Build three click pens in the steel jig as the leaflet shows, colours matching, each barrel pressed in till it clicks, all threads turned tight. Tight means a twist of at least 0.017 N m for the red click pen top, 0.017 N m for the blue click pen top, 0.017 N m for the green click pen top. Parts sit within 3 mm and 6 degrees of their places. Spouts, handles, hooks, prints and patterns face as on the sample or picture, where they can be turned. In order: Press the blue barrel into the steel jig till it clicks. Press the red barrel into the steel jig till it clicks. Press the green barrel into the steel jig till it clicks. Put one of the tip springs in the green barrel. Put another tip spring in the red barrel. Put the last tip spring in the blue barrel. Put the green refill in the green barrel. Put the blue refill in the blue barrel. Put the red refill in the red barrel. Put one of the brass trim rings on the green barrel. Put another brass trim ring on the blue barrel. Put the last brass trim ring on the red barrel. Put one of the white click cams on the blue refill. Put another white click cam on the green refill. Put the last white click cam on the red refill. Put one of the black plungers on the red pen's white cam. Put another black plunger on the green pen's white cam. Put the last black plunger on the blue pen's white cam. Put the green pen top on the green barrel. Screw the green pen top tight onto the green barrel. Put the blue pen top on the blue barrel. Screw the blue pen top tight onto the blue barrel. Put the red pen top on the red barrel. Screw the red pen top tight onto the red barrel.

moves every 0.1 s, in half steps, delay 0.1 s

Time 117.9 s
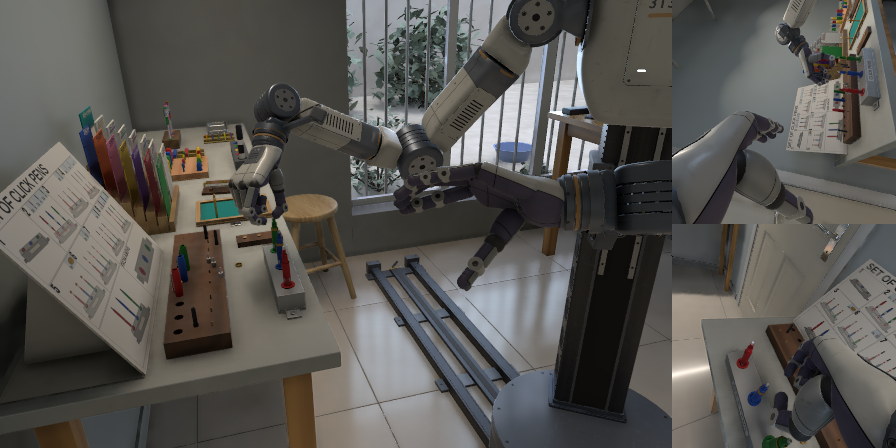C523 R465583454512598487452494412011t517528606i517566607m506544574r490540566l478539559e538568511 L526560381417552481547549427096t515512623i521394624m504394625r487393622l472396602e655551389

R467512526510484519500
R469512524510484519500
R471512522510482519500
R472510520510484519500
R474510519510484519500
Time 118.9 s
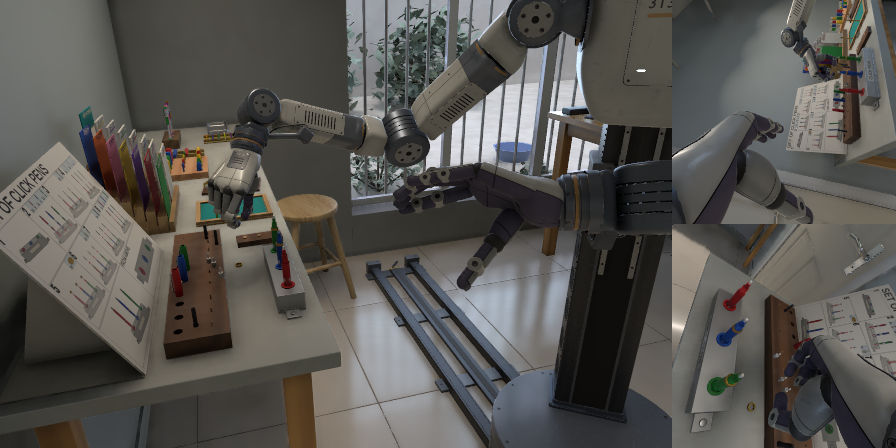C523 R449590466480598501481497402011t517528606i517566607m506544574r490540566l478539559e533563516 L526560381417552481547549427096t515512623i521394624m504394625r487393622l472396602e655551389

R482532514505484520500
R485540512505484522500
R493548509505482522500
R499554504505484520500
R500558502502488516500
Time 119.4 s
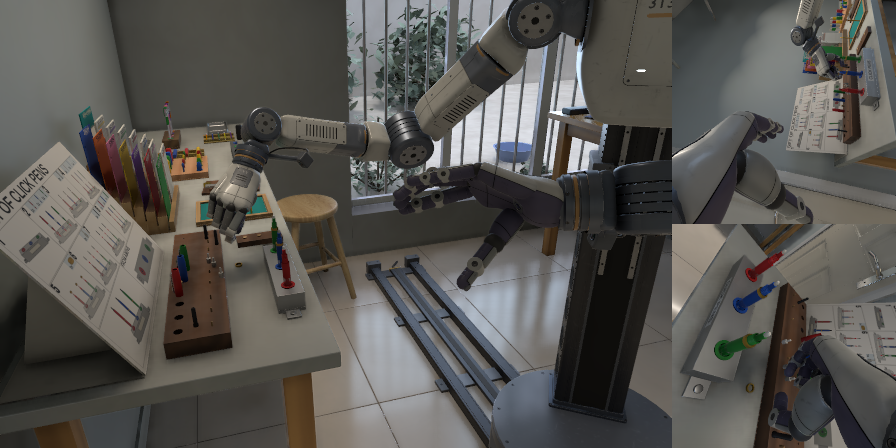C523 R446600468464593501496499400011t517528606i517566607m506544574r490540566l478539559e537565517 L526560381417552481547549427096t515512623i521394624m504394625r487393622l472396602e655551389

R500552500501492510500
R502536500
hold
R500502500
hold
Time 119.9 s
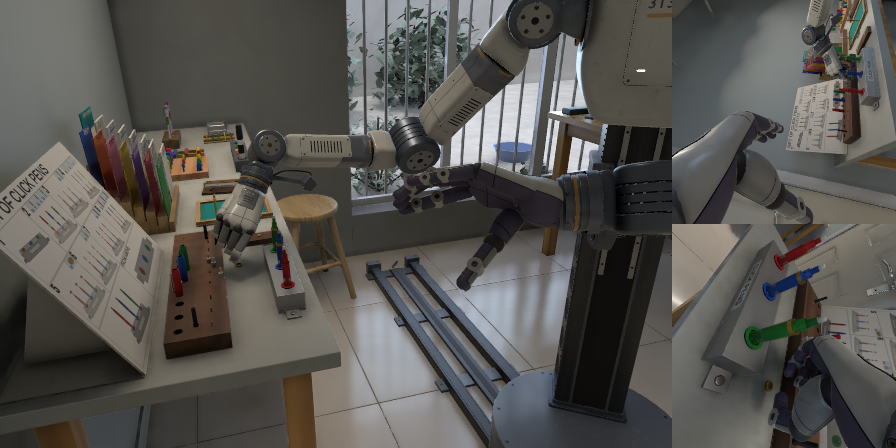C523 R445607468459591500499500400011t517528606i517566607m506544574r490540566l478539559e539567517 L526560381417552481547549427096t515512623i521394624m504394625r487393622l472396602e655551389

hold
R500516500
R502530500
R502532500e509512489
R500520500
hold
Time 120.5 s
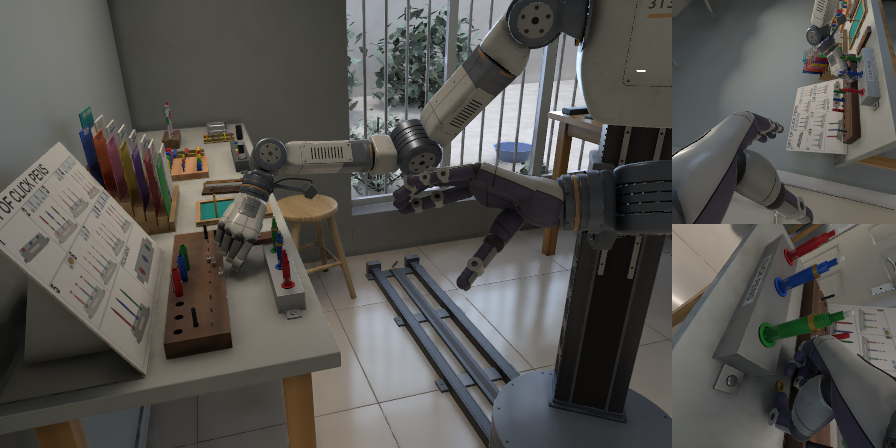C523 R446612468460591500499500400011t517528606i517566607m506544574r490540566l478539559e539568515 L526560381417552481547549427096t515512623i521394624m504394625r487393622l472396602e655551389

R500502500500500502500
hold
hold
Rt500505500i500496500
hold
